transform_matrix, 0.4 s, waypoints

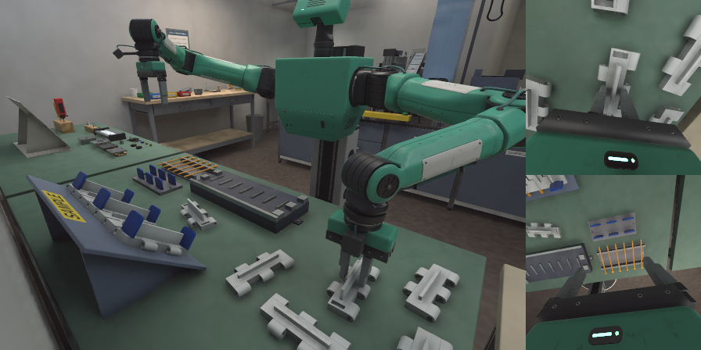R 576 -342 308, 0 0 -100, 0 -100 0, 110. L 619 428 34, 0 0 -100, -5 100 0, 26. Base. Camera 1035 563 409, -69 -62 -38, -66 75 0
right matrix: 1.000 0.000 -0.002 0.576 0.000 -1.000 0.000 -0.342 -0.002 0.000 -1.000 0.308; gripper: 0.110
left matrix: -0.999 -0.053 0.002 0.619 -0.053 0.999 -0.003 0.428 -0.002 -0.004 -1.000 0.034; gripper: 0.026
base: 0.000 0.000 0.000

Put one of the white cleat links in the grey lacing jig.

left matrix: -0.999 -0.053 0.002 0.619 -0.053 0.999 -0.003 0.427 -0.002 -0.003 -1.000 0.034; gripper: 0.000
base: 0.000 0.000 -0.001
